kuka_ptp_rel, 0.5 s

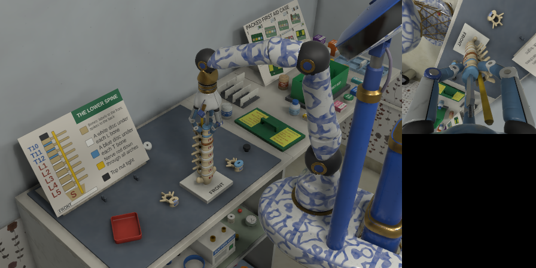R joints -7 7 0 104 0 70 18, 448 45 1078, -1 0 -100, 98 -20 -1, 35, tips 0 -20 147, 24 14 147, -25 15 147. Torso joints 521. Base. Camera -268 1214 2102, 43 -67 -61, -85 -53 -1

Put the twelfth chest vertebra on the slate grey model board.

PTP_REL {A1 -0.01, A2 -0.98, A3 0.03, A4 -3.79, A5 -0.01, A6 4.77, A7 0.04}
GRIP(16.2)
SET_thumb({thumb_x 0.0, thumb_y 5.3, thumb_z -3.4})
SET_index({index_x -9.9, index_y -6.0, index_z -4.3})
SET_middle({middle_x 11.2, middle_y -6.9, middle_z -4.4})
